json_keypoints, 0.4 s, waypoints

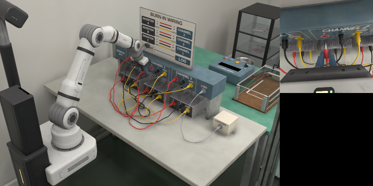R 722 85 197, 43 -1 -90, -2 -100 0, 14. Camera -623 -1156 1173, 61 59 -53, 69 -73 -1
{"arm": {"points": [669.8, 86.1, 305.5, 722.2, 102.2, 197.4, 721.4, 68.4, 197.3]}}

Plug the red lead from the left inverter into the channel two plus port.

{"arm": {"points": [674.5, 86.2, 305.0, 726.8, 95.4, 197.0, 726.4, 75.4, 196.9]}}
